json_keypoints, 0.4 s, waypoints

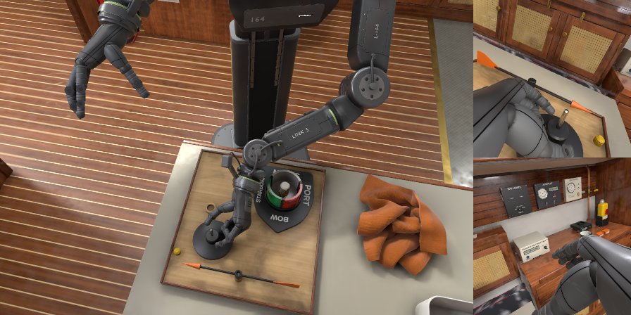R 483 -347 412, 74 22 -63, 35 -93 10, 81, tips 13 -10 103, 18 89 104, 3 90 105, -11 90 102, -24 88 86. L 577 -219 53, 30 -81 -51, -94 -35 0, 29, tips 13 -10 104, 13 -67 105, 5 -37 62, -8 -33 55, -18 -33 50. Base. Camera 878 -192 842, -53 5 -85, 11 99 -1
{"right": {"points": [394.3, -372.9, 487.6, 465.6, -300.2, 406.6, 501.2, -393.8, 416.5], "thumb": [12.5, -10.4, 103.3], "index": [17.8, 89.0, 104.3], "middle": [3.3, 89.6, 105.3], "ring": [-10.6, 89.9, 102.2], "little": [-23.7, 87.8, 85.8]}, "left": {"points": [541.1, -122.5, 114.0, 553.8, -227.9, 53.0, 599.9, -210.9, 53.0], "thumb": [12.5, -10.1, 104.2], "index": [12.6, -67.1, 105.4], "middle": [5.3, -36.5, 62.3], "ring": [-8.4, -33.5, 55.3], "little": [-18.1, -33.3, 49.7]}, "base": [0.0, 0.0, 0.000]}

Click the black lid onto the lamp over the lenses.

{"right": {"points": [394.3, -373.1, 487.5, 465.7, -300.4, 406.5, 501.3, -394.0, 416.4]}, "left": {"points": [541.9, -124.6, 103.2, 559.5, -228.2, 41.9, 596.0, -214.6, 42.0], "thumb": [12.6, -16.3, 104.3], "index": [12.6, -59.8, 105.5], "middle": [5.2, -36.5, 63.3], "ring": [-8.4, -34.4, 55.3], "little": [-18.1, -32.3, 49.8]}}
